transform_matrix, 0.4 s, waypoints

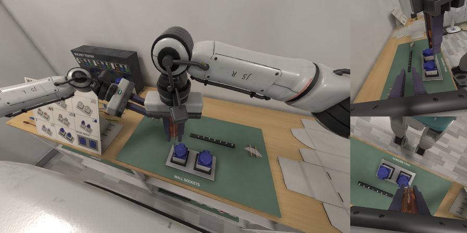R 345 92 216, 0 0 -100, -27 96 0, 25. L 431 187 215, 26 -79 -55, -96 -18 -19, 20. Base. Camera 146 25 545, 64 21 -74, 31 -95 0
right matrix: -0.963 -0.271 0.001 0.345 -0.271 0.963 0.001 0.092 -0.001 0.001 -1.000 0.216; gripper: 0.025
left matrix: -0.047 -0.965 0.259 0.431 -0.580 -0.185 -0.793 0.187 0.813 -0.188 -0.551 0.215; gripper: 0.020
base: 0.000 0.000 0.000

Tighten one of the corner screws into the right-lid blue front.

right matrix: -0.517 -0.856 -0.001 0.345 -0.856 0.517 0.002 0.092 -0.001 0.002 -1.000 0.213; gripper: 0.000
